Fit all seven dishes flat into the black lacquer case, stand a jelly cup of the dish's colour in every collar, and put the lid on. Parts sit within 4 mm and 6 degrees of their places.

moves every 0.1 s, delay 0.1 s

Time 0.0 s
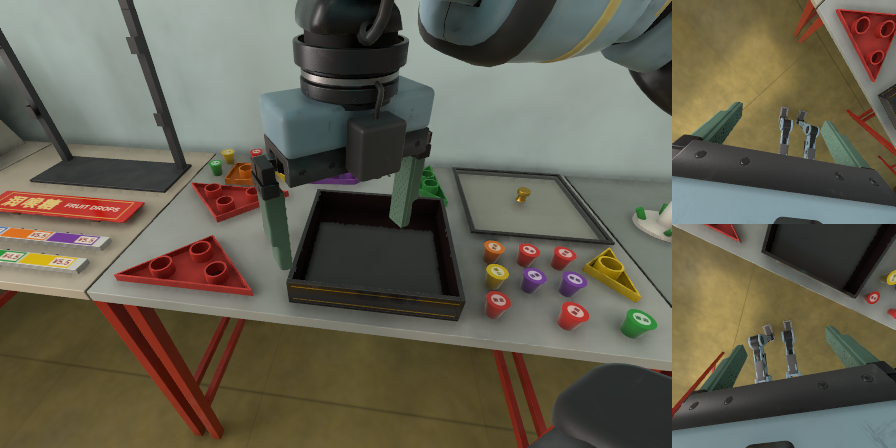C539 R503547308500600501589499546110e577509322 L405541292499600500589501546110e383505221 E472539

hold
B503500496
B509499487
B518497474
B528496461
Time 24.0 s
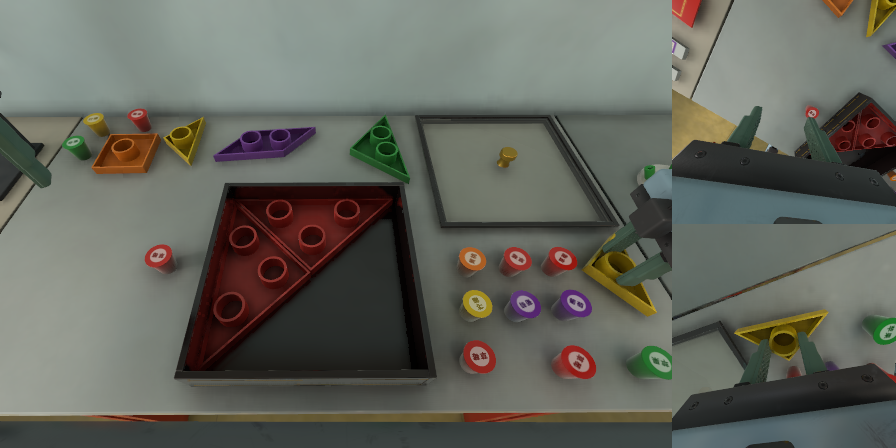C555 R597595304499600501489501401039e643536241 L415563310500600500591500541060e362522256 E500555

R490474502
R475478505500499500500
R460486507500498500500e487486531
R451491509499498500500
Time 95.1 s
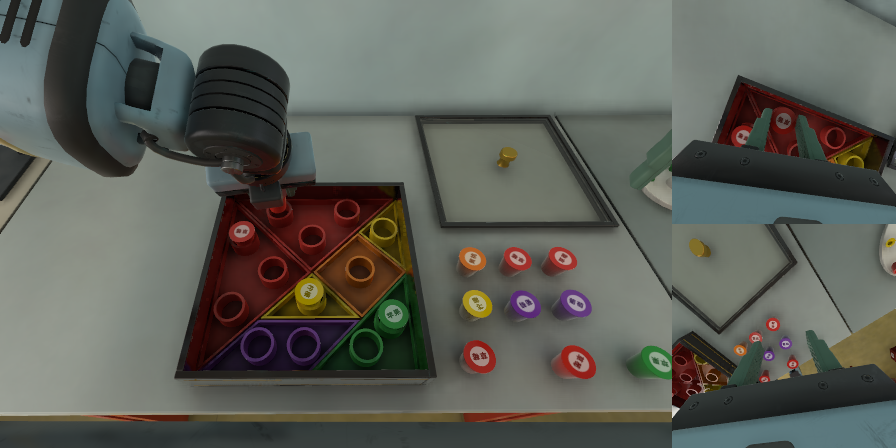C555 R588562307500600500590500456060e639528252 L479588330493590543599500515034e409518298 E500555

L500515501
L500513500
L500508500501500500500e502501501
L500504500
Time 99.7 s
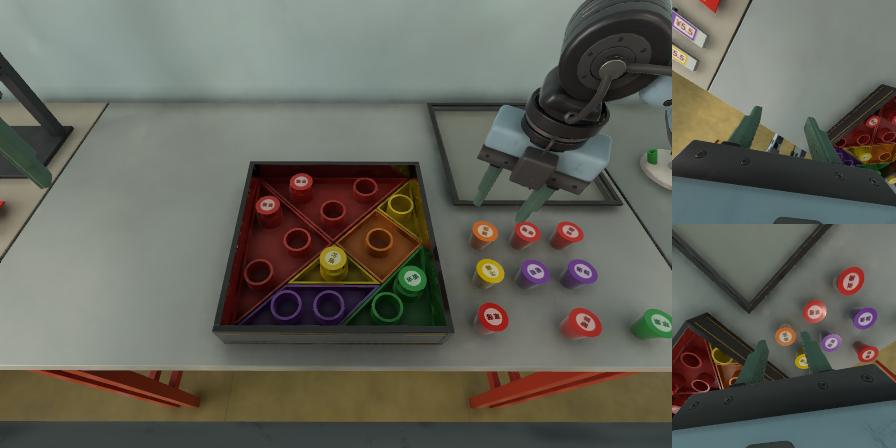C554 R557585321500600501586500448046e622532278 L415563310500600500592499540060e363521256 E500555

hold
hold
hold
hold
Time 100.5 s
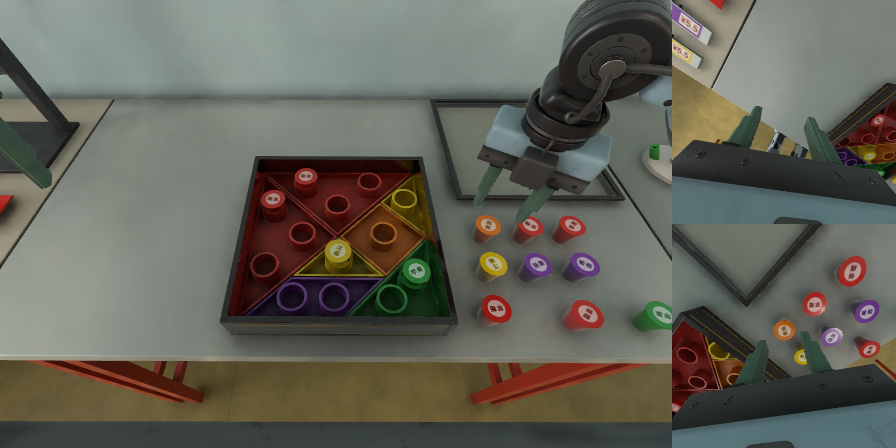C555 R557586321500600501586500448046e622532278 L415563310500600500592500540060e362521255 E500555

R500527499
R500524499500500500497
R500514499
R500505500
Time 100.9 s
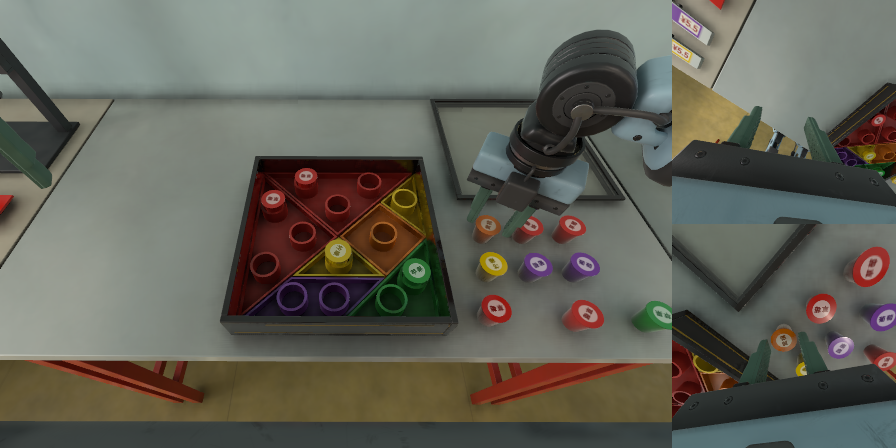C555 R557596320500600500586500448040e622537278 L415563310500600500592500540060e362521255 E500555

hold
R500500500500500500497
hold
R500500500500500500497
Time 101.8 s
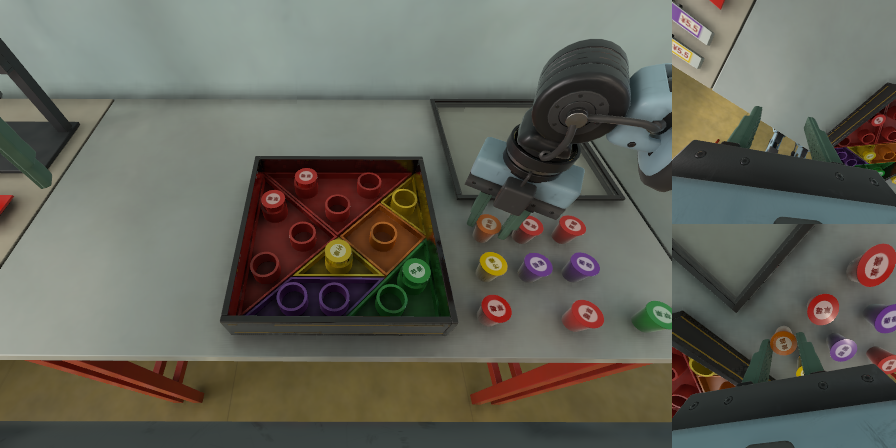C555 R556595320500600500586500448034e621536279 L415563310500600500592500540060e362521255 E500555

R475467499e484481513
R463470498
R455478497
R451487496
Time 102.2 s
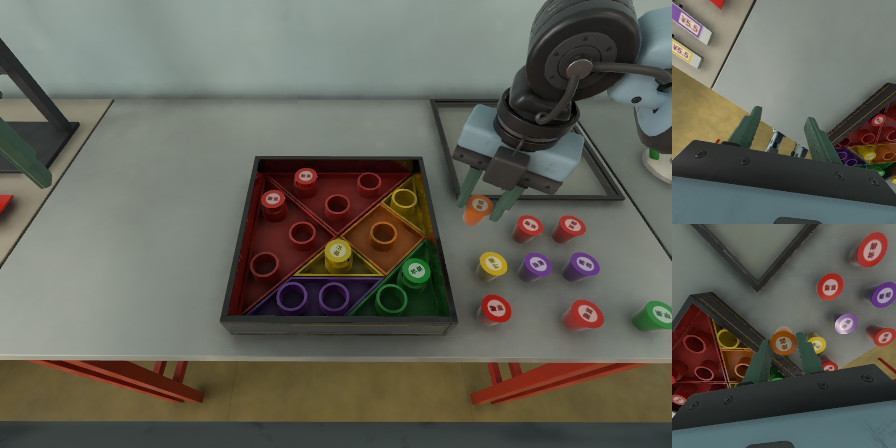C555 R546583320500600501586500448034e615530284 L415563310500600500592500540060e362521255 E500555

R451494496
R454502496e462497520
R460508497e468498515
R473512498e477502510
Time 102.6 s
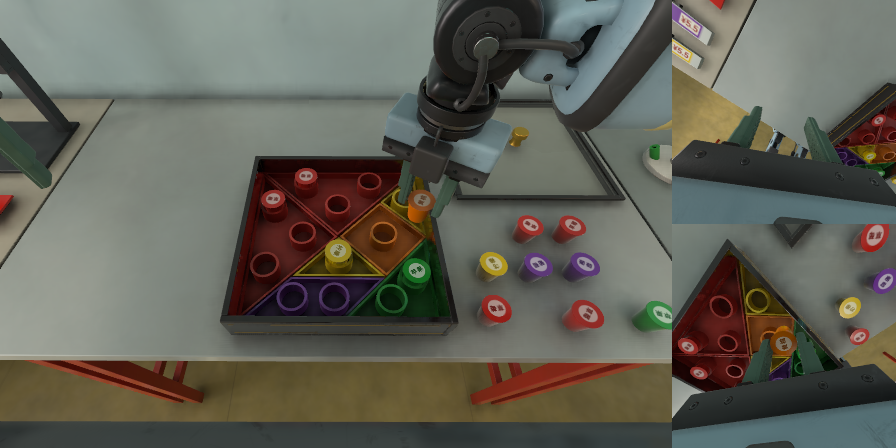C555 R524581318501600500586500448034e596527295 L415563310500600500592500540060e362521255 E500555

R486513499e490507505
R495511500
R499507500
R500504500
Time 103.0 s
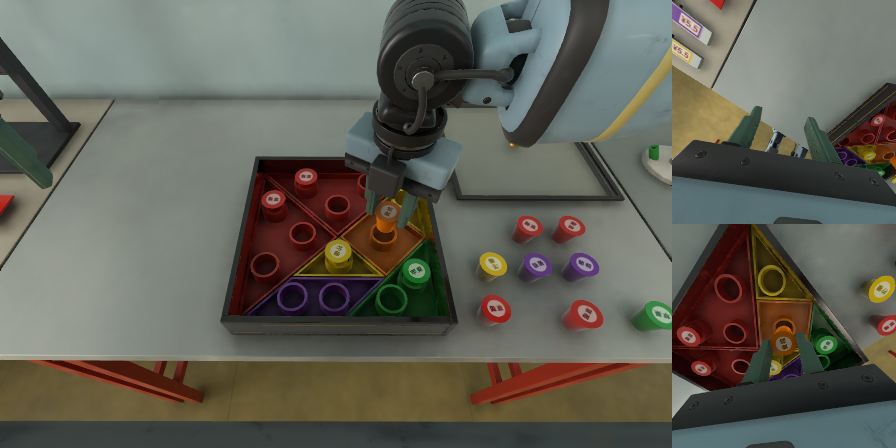C555 R518586318501600500585500448034e592530297 L415563310500600500592500540060e362521255 E500555

R500502500
hold
hold
hold
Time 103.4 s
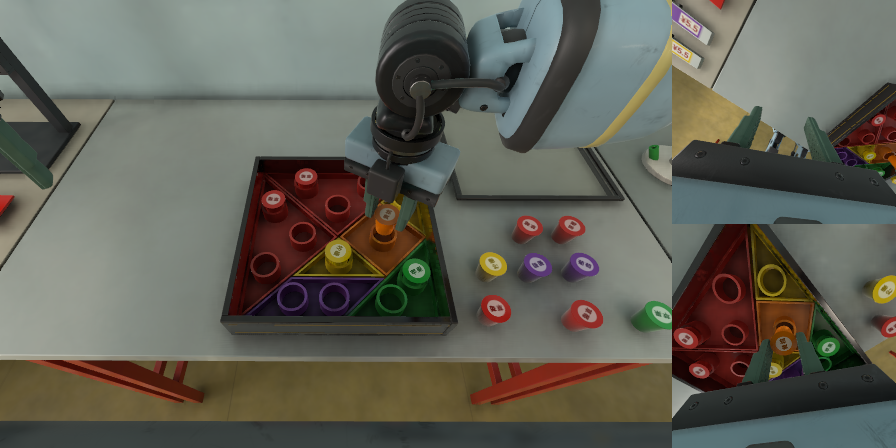C555 R518587318500600501586500448034e592530297 L415563310500600500592500540060e362521255 E500555

R500504499
R499509498
R499514499
R499516500
R500514500
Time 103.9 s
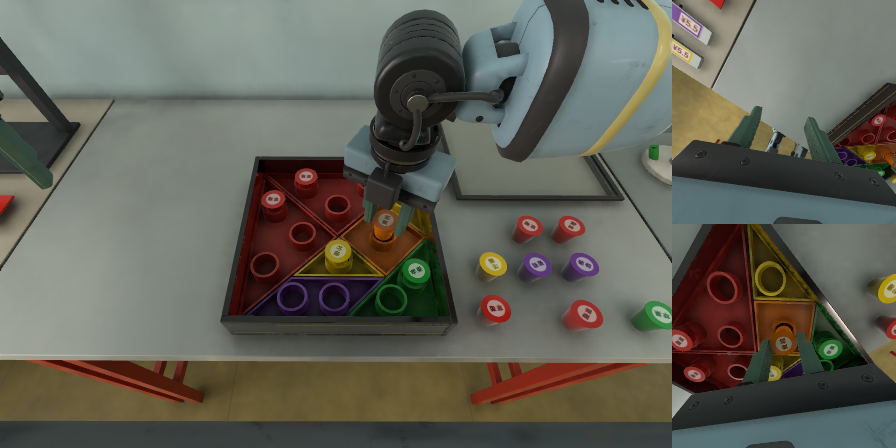C555 R518591318500600501585500448034e592533297 L415563310500600500592500540060e362521255 E500555

R500509500
R500504500
hold
hold
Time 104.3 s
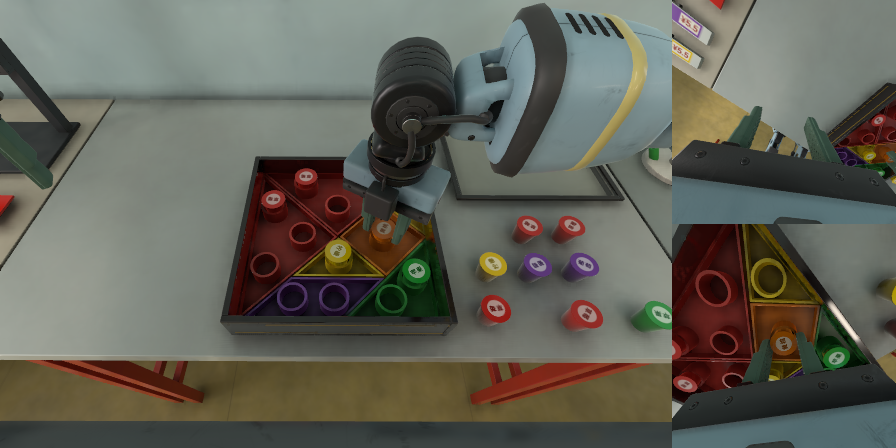C555 R518595318500600501586500448034e592535297 L415563310500600500592500540060e362521255 E500555

R500500500500500500507
hold
hold
hold
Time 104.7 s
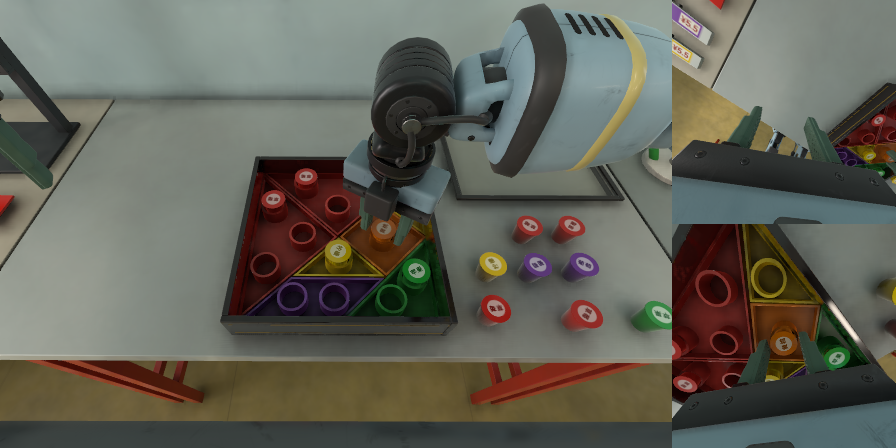C555 R518595318500600501586500448041e592535297 L415563310500600500592500540060e362521255 E500555

R500496500
R501490500
R508485497500502500500
R522484492500506500500
R535486488500509501500
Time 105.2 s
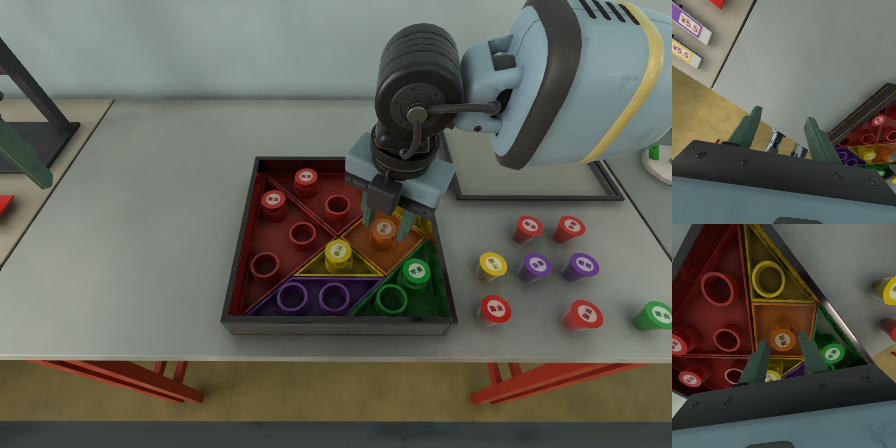C555 R520590317500600501584500446041e597532295 L415563310500600500592500540060e362521255 E500555

R543490486500511501500e541493478
R546495484500512500500e542494474
R546499484499513499500
R544503485499512500500
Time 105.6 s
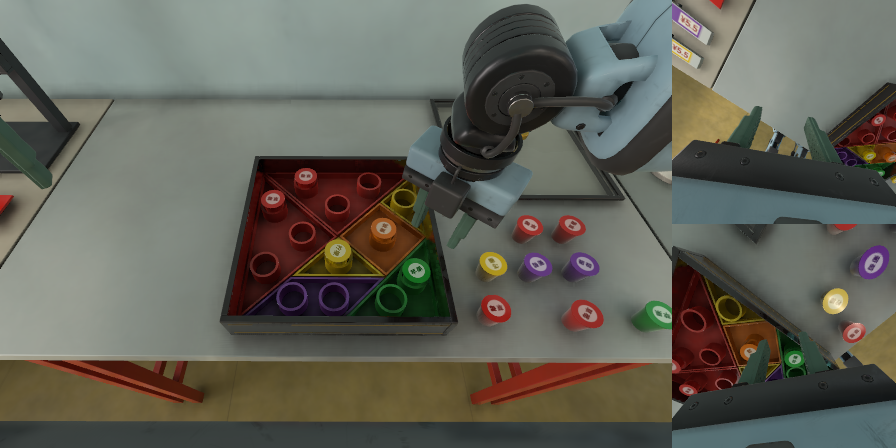C555 R538586310500600501574501433041e615530284 L415563310500600500592500540060e362521255 E500555

R539508486500510500500
R528511490500507500503
R515512494499504499500
R506511498499502499500
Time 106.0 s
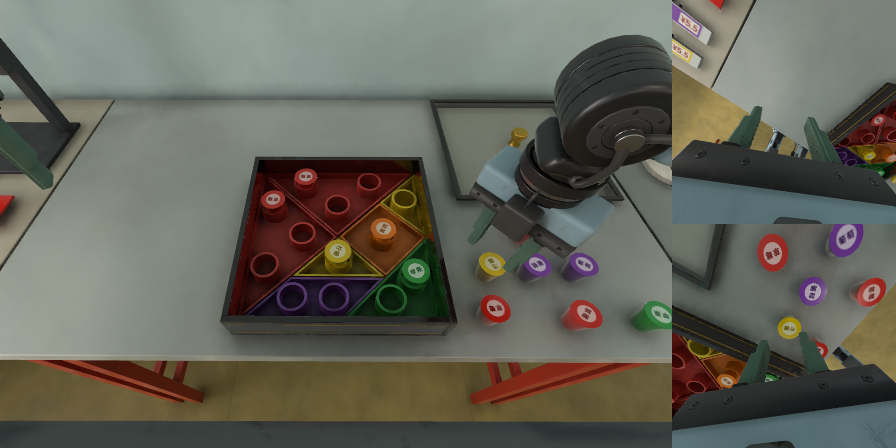C555 R552589305499600501565501424042e624533275 L415563310500600500592500540060e362521255 E500555

R502508500
R501505500
R500503500
hold
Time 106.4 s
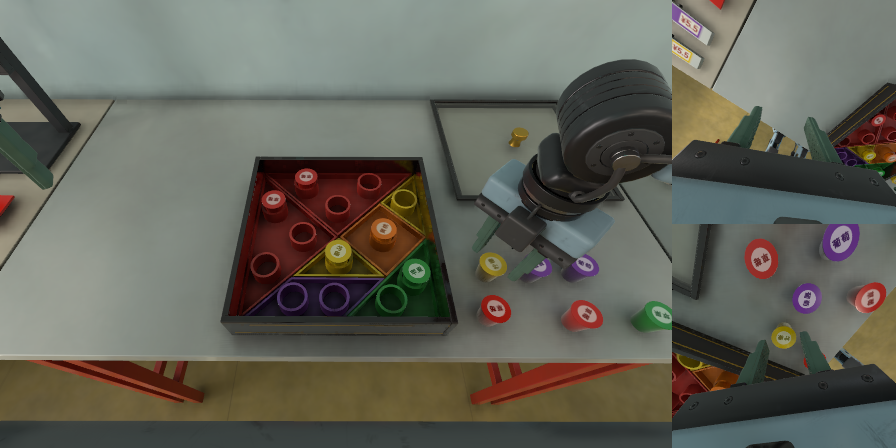C555 R554593305500600500564500423044e625535274 L415564310500600500592500540060e362521255 E500555

hold
hold
R500507500500500500497
R500514501
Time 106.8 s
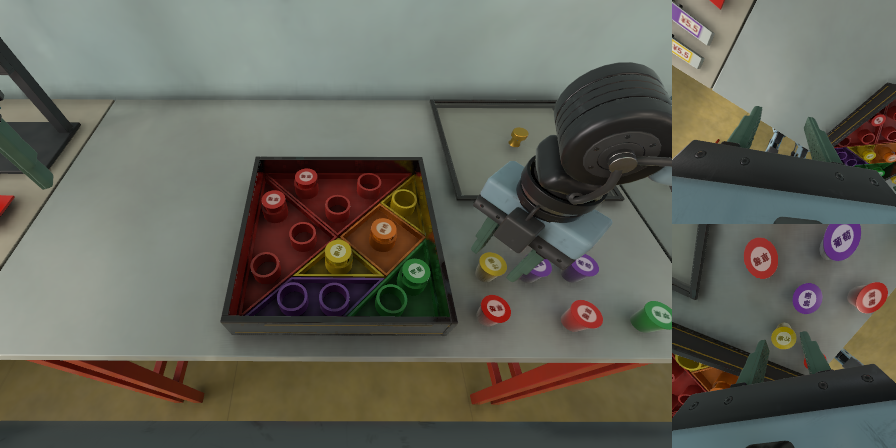C555 R554594305500600500564500423041e625535275 L415564310500600500592500540060e362521255 E500555

R500511501500500500497
hold
R500500500501500500497
hold
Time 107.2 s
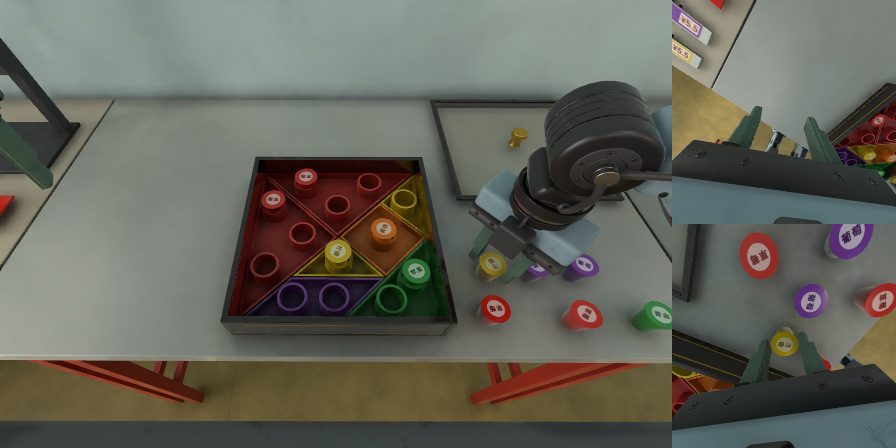C555 R554597305500600501564500423036e625537275 L415564310500600500592500540060e362521255 E500555

R500500500500500500497
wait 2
R500499500
R498493501
R495485505500502500500e495490505
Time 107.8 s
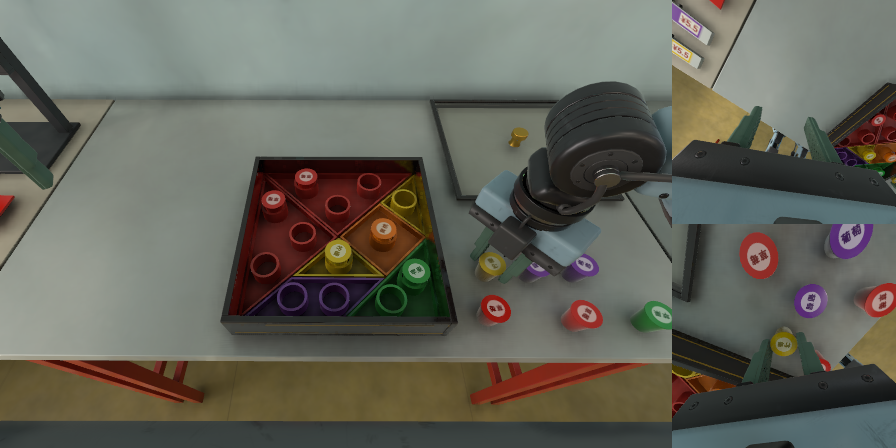C555 R554597305500600500564500423035e625536275 L415564310500600500592500540060e362521255 E500555

R488476514500505500500e489485511
R480471523500508500500e479485519
R473471530500510500500e472485524
R470477533500511500500e467488525
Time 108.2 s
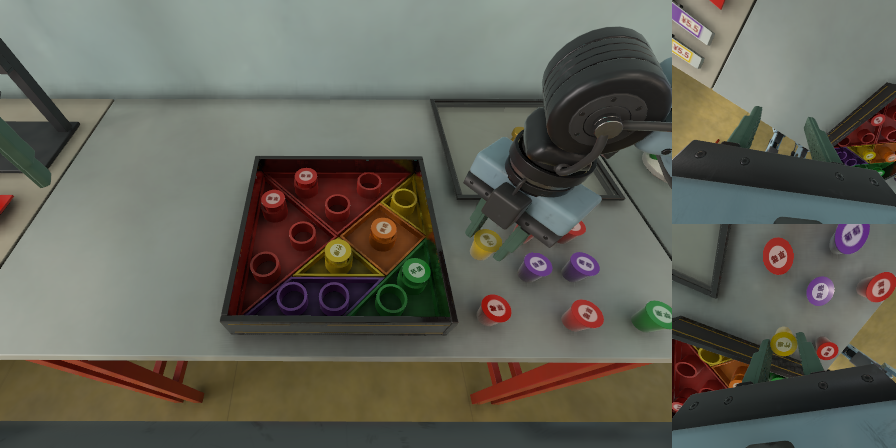C555 R549587311500600501558501419035e620531279 L415563310500600500592500540060e362521255 E500555

R468482536500512500500e465489524
R467488536500513500500
R470499534500512500500
R474508528501509500500
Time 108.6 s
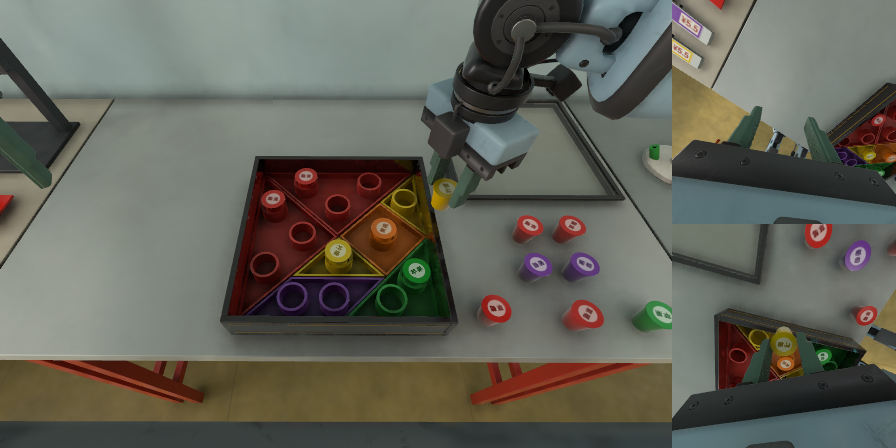C555 R534579327500600500541500409035e601527293 L415563310500600500592500540060e362521255 E500555

R484515518501506500500
R493516508
R499512502
R500508500
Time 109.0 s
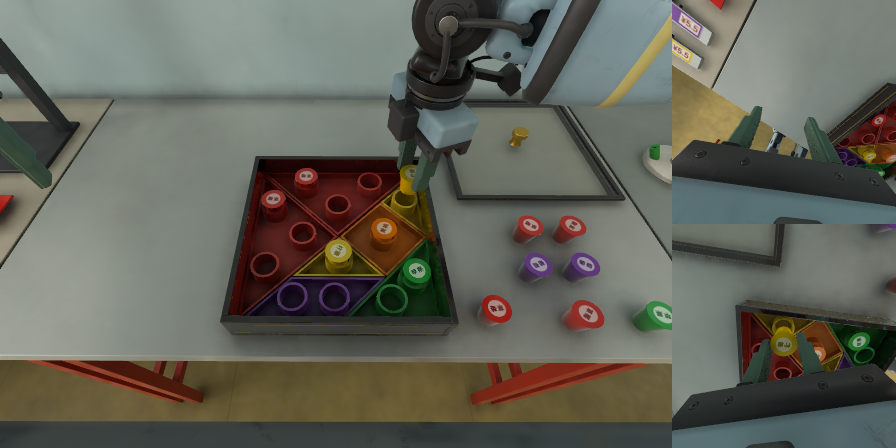C555 R528584334500600500534500406035e595529296 L415563310500600500592500540060e362521255 E500555

R500505500
hold
R500501500
hold
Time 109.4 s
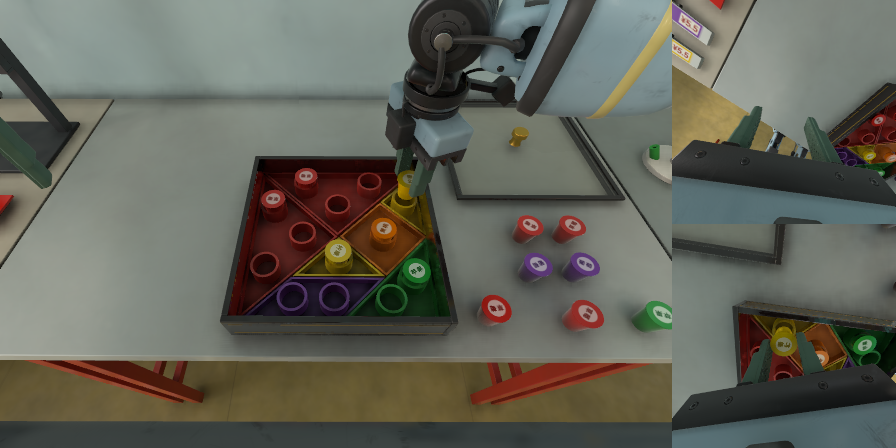C555 R528586334500600501534501406035e595530296 L415563310500600500592500540060e362521255 E500555

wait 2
R499504500
R499508500
R499513500
R499516500
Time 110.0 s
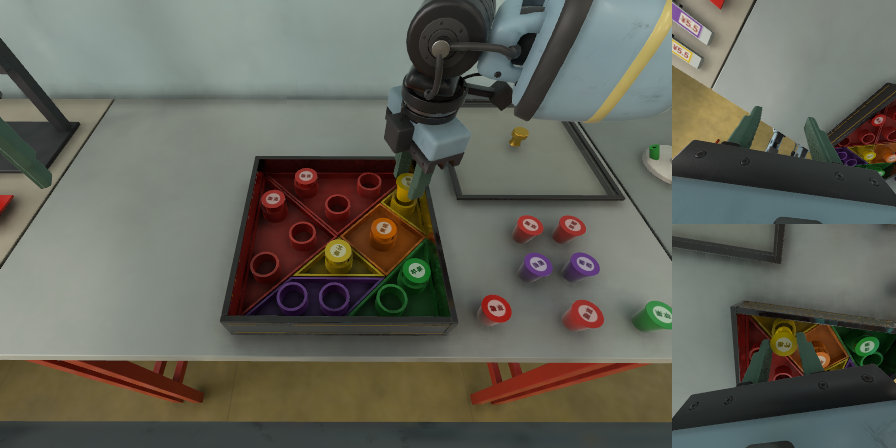C555 R528588334500600501534501406035e595531296 L415563310500600500592500540060e362521255 E500555

R500514500
R500509500
R500504500
hold
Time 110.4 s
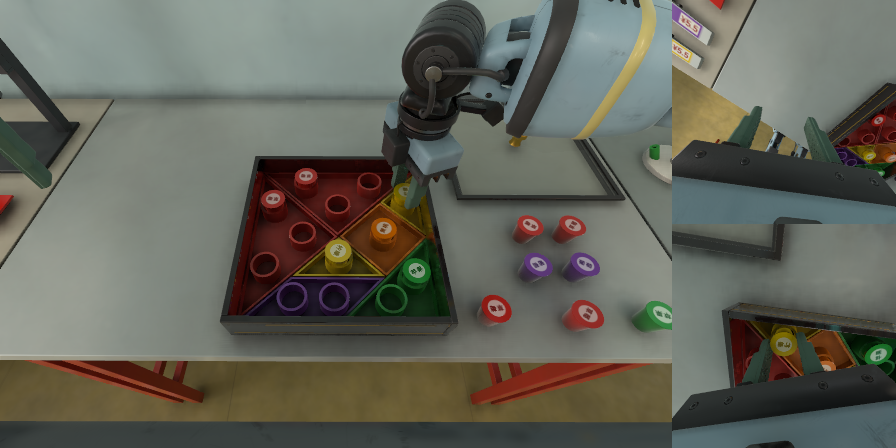C555 R527594334500600501534501406035e595534296 L415563310500600500592500540060e362521255 E500555

hold
R500500500500500500507
hold
hold
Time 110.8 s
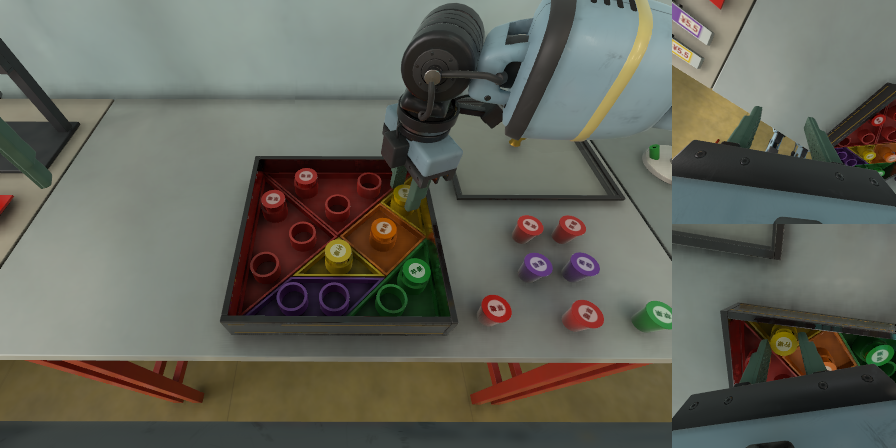C555 R527594334500600501534501406042e595534296 L415563310500600500592500540060e362521255 E500555

hold
R500496500
R500488500
R501479498
R504474494
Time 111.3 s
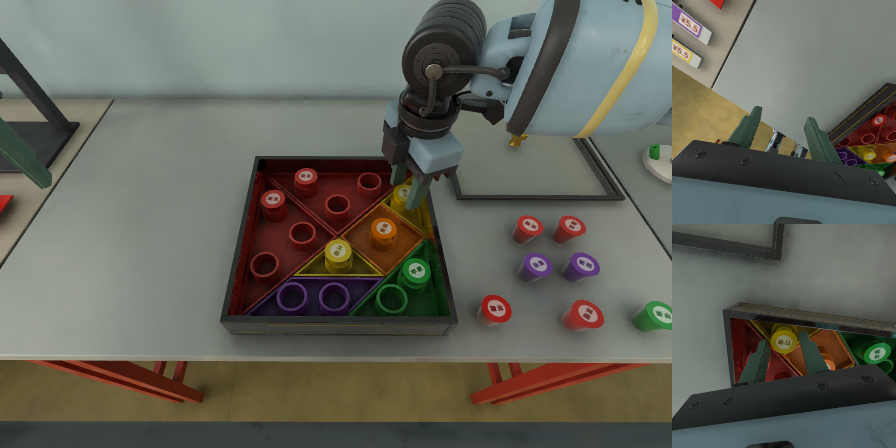C555 R527591334500600501534501406042e595532296 L415563310500600500592500540060e362521255 E500555

R509478483500500500503e515486492
R517490467e527490486
R523499457
R525503454
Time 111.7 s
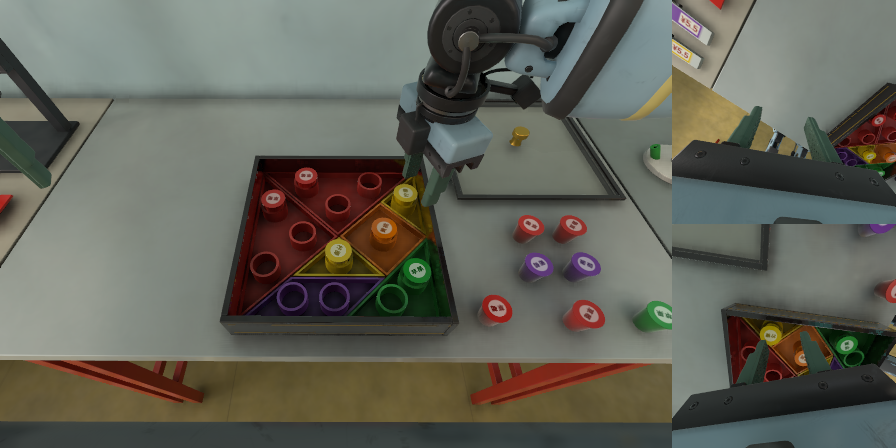C555 R533584324500600501534501406045e605528290 L415563310500600500592500540060e362521255 E500555

R525506452
R524508452
R524509454499501500500e530503476
R523511457e527503476
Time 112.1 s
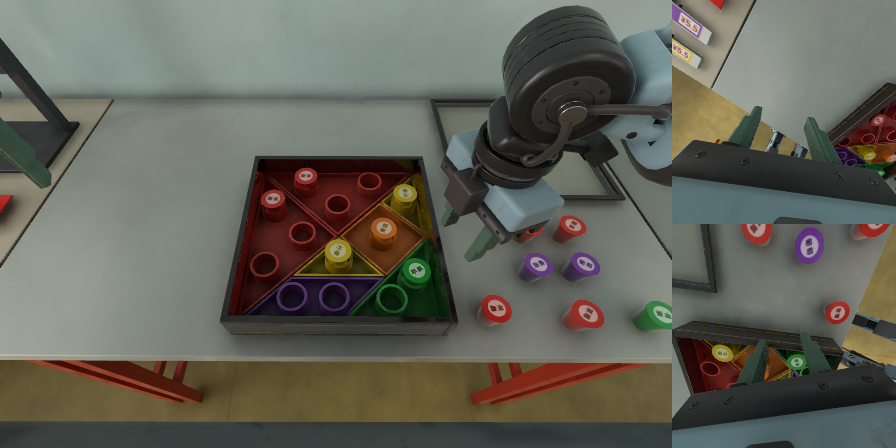C555 R543586303500600501534501406045e619530280 L415563310500600500592500540060e362521255 E500555

R518511464
R512510474
R507509486
R503508495
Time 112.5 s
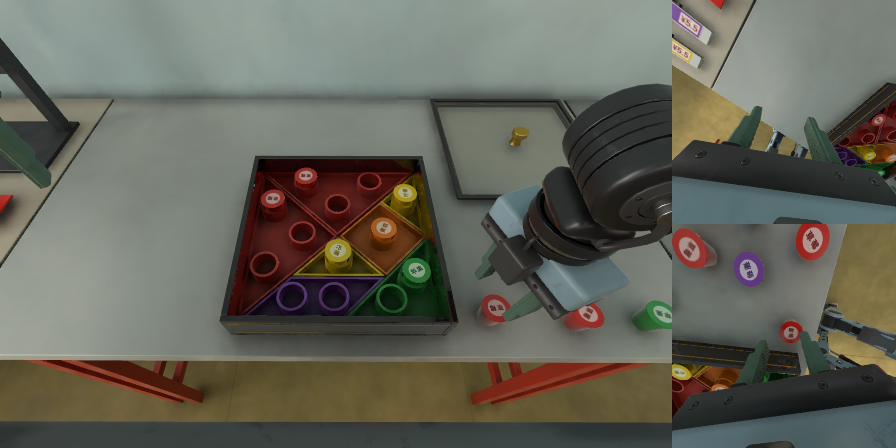C555 R550591290500600501533501406045e626532274 L415563310500600500592500540060e362521255 E500555

R501506499
R500504500
hold
hold
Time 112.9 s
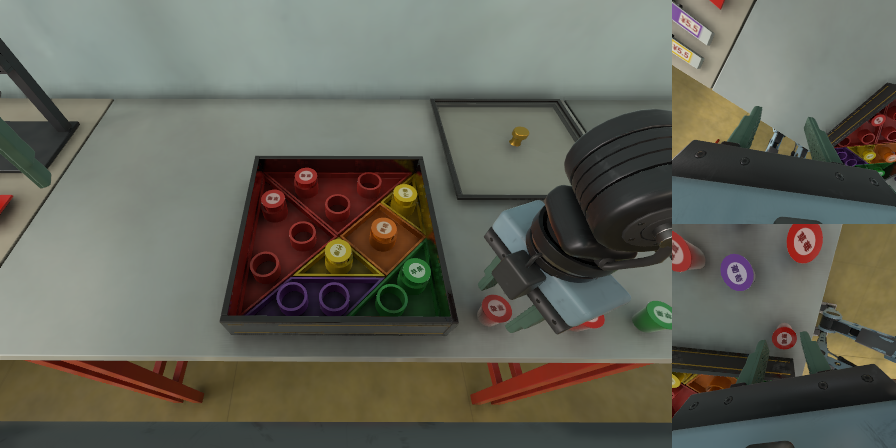C555 R550593289500600500533500406045e626533273 L415563310500600500592500540060e362521255 E500555

hold
R500507500500500500497
R500513500
R500511500500500500497
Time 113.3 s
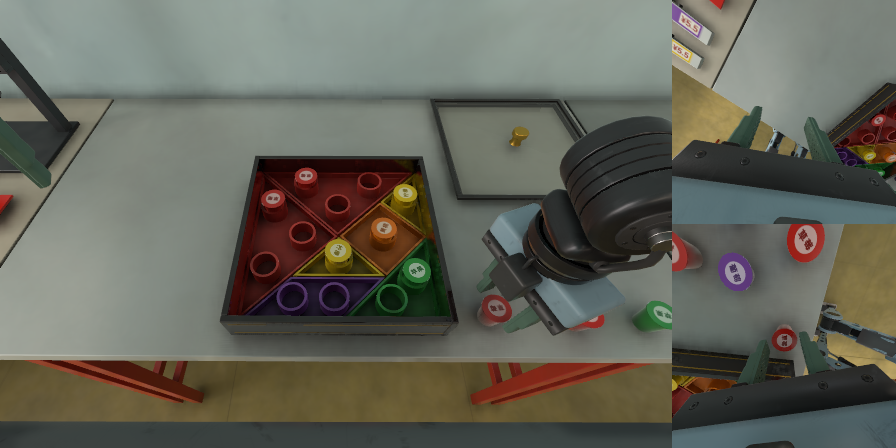C555 R550595289500600500533500406042e626534274 L415563310500600500592500540060e362521255 E500555

hold
R500500500500500500497
hold
R500500500500500500497
